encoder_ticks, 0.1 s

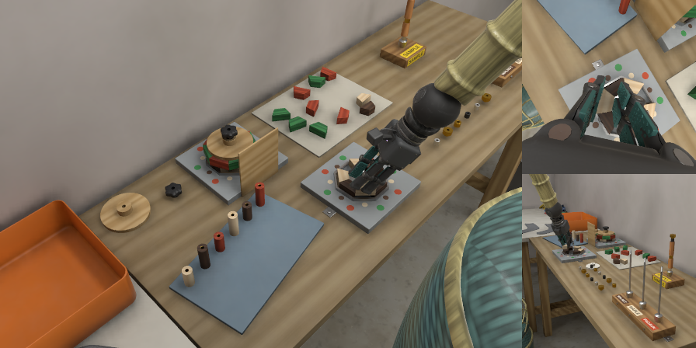R joints 138 13 25 129 31 -4 80, 575 12 75, 10 48 -87, 98 -20 1, 24. Torso joints 586. Camera -131 351 865, 69 -11 -71, -18 -98 -2
3615,2193,2330,3514,2397,2008,2954,24,586

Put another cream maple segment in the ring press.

3606,2194,2331,3509,2395,2012,2951,18,586
